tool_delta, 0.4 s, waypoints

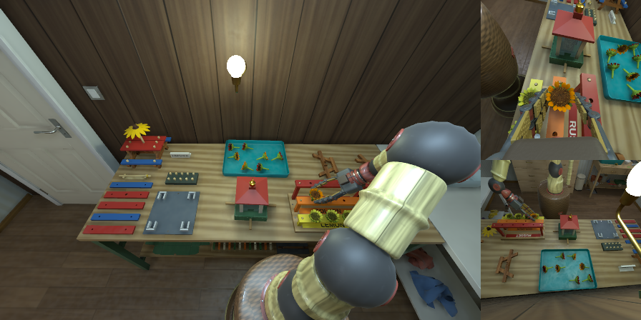R 362 737 448, -58 81 8, -10 -17 98, 56. Base. Camera 927, 0 74 67, 100 0 0

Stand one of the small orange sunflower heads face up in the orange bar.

R495498508500500500497 B500500500
